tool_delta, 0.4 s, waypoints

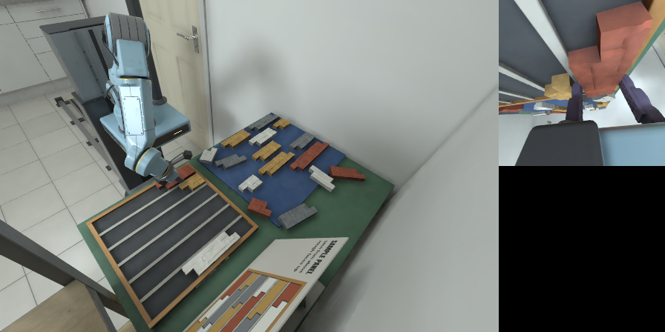R -209 661 515, 33 88 33, -71 1 70, 49. Camera 700, 5 74 67, 100 -7 0

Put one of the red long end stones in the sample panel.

R500500500499500499511
